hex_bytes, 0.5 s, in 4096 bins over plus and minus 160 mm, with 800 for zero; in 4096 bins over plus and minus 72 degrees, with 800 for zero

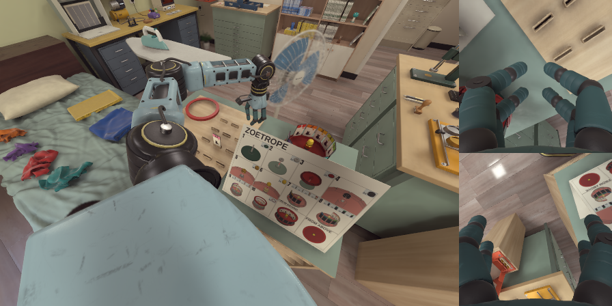R 423 268 -68, 0 100 0, -52 0 85, 112, tips 19 -66 131, 19 66 131, -19 66 131, -19 -66 131. L 110 469 527, 1 100 -1, -34 1 94, 18, tips 18 17 131, 19 -17 131, -19 -17 131, -19 17 131. Base. Head 59 54. Camera 624, 0 81 59, 100 0 0

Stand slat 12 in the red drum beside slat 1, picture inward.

8018047FF800800800000800800800800800800800800800800800800B638948997FD805A5DD48800800800800800800800800800800800800800800800800800
